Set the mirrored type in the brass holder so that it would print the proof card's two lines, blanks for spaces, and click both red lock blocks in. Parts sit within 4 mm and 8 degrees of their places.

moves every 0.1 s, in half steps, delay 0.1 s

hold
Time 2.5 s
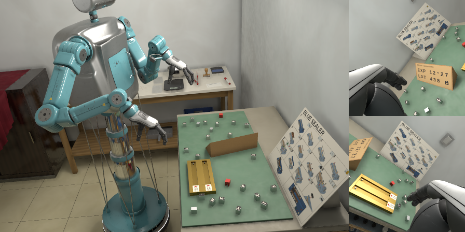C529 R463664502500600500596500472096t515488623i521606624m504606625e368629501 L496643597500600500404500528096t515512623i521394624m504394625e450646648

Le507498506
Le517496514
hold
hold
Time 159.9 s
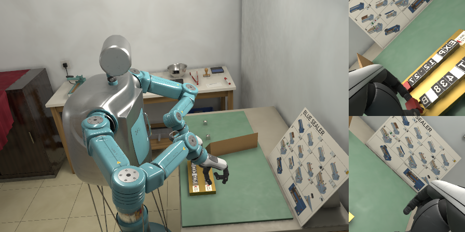C529 R524693464500600500600500499023t515520624i515573625m506543574e457638404 L505712531486599500401486500008t516469623i517437625m507455563e504663602

L506508499
L508504501500500498500
L502504500501500490500
L496506499500500482500
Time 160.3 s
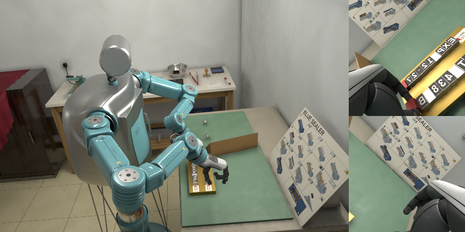C529 R524693464500600500600500499023t515520624i515573625m506543574e457638404 L505715531486599500401486499008t516469623i517438625m507455563e504664602

L494508501499500480500
L494508501500500484500
L496506499
L498502500501500496500
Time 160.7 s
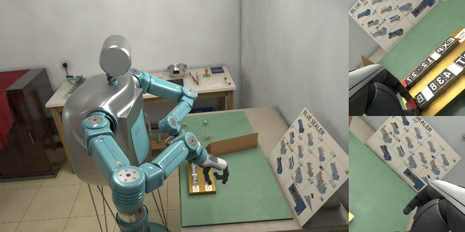C529 R524693464500600500600500499023t515520624i515573625m506543574e457638404 L504717531499600500400499499008t517469624i517438625m507455563e503666600

L500502500
L500502500e502494498
hold
hold
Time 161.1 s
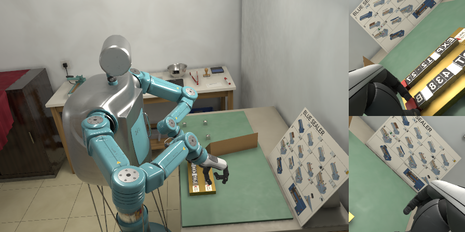C529 R524693464500600500600500499023t515520624i515573625m506543574e457637404 L504717531501600500400501499008t517469624i517438625m507455563e503666599

L500504500t502479493i502519493
L500508500t504466484i505531484m500500501
L500512500t505461480i507536480
L500516502t506460480i508537480
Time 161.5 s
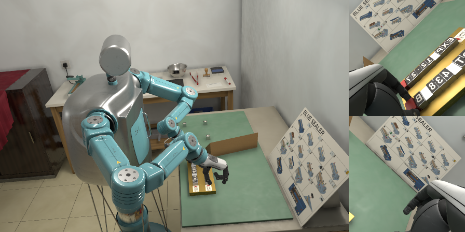C529 R524693464500600500600500499023t515520624i515573625m506543574e457637404 L504717531501600500400501499007t516468623i516438624m507455563e503666599

L500520502
L502522502m500500499
L502522502t505461479i508537479
L502520502
L502512502
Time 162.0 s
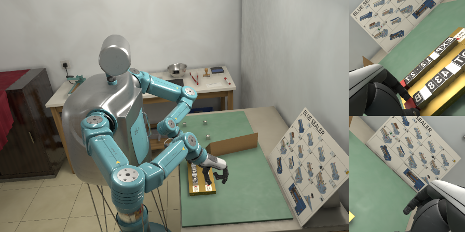C529 R524693464500600500600500499023t515520624i515573625m506543574e457637404 L504718531501600500400501499006t516468623i516438624m507455563e503666599

L502502502
L502498502
L502494502
hold
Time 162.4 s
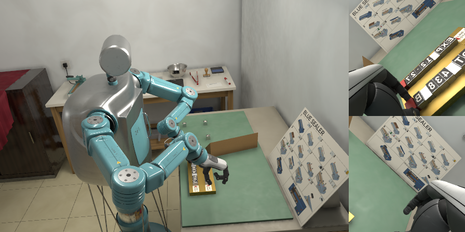C529 R524693464500600500600500499023t515520624i515573625m506543574e457638404 L504717531500600500400500499006t516468623i516438624m507455562e503666599

hold
Lt503469487i506529486
L500498500t501489497i502511497
Lt500501500i500499500
Lt500501500i500499500
Lt500501500i500498500
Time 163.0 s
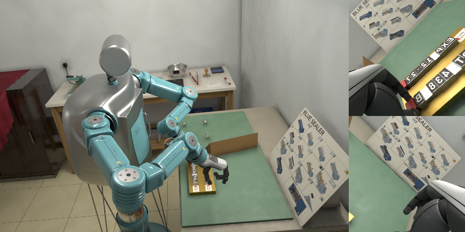C529 R524693464500600500600500499023t515520624i515573625m506543574e457637404 L504717531501600500400501499009t516470624i516436625m507455562e503666599

Lt500502500i500499500
Lt500507500i500495500m500500502
L502496502t500510500i500491500m500501506
L500484500t499507500m500501509
L504470501i500496500m499501507
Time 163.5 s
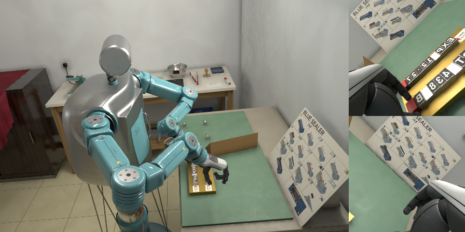C529 R524693464500600500600500499023t515520624i515573625m506543574e457637404 L504717531501600500400501499018t516476624i515431625m507456565e503666599

L525454508500502502500m499500506e516466516
L552444517500504500500e517450535
L573444524500506500500e513446548
L583450530500506500500m500500501e507448553
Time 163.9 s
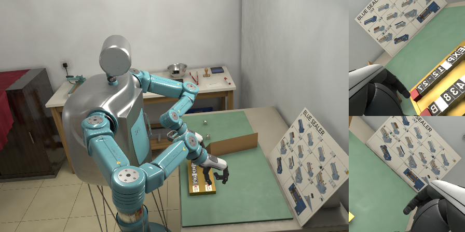C529 R524693464500600500600500499023t515520624i515573625m506543574e457638404 L510707533500600500400500501023t515480624i515427625m506457573e506659603

L589454530500506500500e501452553
L589458529500506500500e497456548
L583466528500506500500
L575472527500506500500
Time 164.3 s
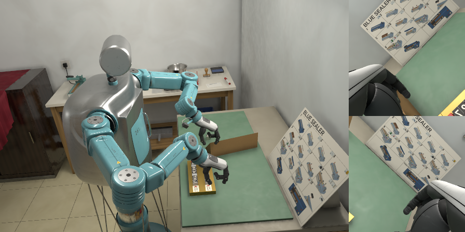C529 R524693464500600500600500499023t515520624i515573625m506543574e457637404 L526698538500600500400500505023t515480624i515427625m506457574e506649614

L560480520
L542486514498502498500
L523494507
hold
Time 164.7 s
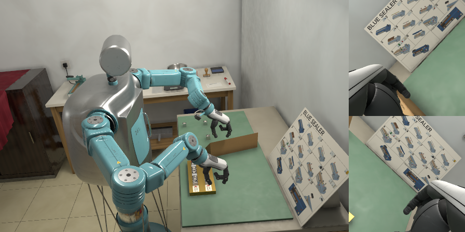C529 R524693464500600500600500499023t515520624i515573625m506543574e457638404 L541693543500600500400500508023t515480624i515427625m506457574e506645619

L500500500500500500500
hold
hold
hold
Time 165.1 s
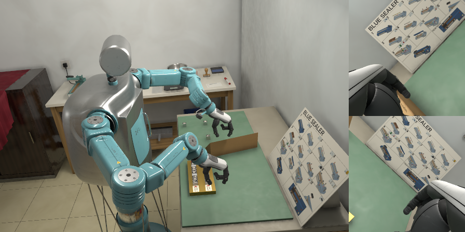C529 R524693464500600500600500499023t515520624i515573625m506543574e457638404 L542692544500600500400500509023t515480624i515427625m506457574e505645619

hold
hold
hold
hold
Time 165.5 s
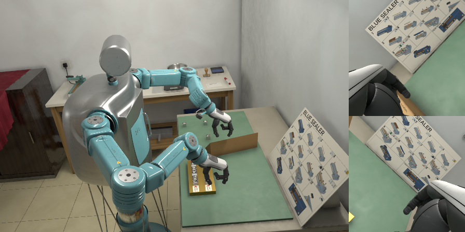C529 R524693464500600500600500499023t515520624i515573625m506543574e457638404 L542692544500600500400500508023t515480624i515427625m506457574e505645619

done
